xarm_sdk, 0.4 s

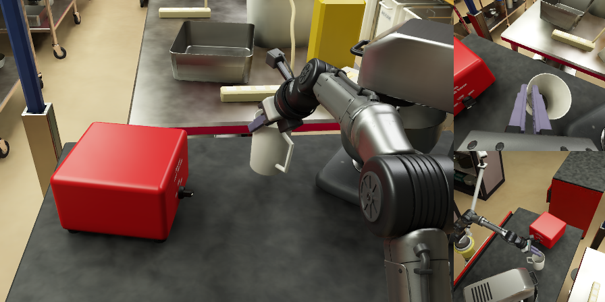R 666 -6 151, 68 20 -71, 28 -96 0, 9. Camera -64 215 604, 81 -18 -56, -20 -98 2
arm.set_servo_cartesian([666.2, -5.7, 150.7, -179.8, -44.9, 16.0])
arm.set_gripper_position(92)

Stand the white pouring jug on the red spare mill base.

arm.set_servo_cartesian([651.0, 66.8, 224.2, -179.9, -44.8, 24.2])
arm.set_gripper_position(66)
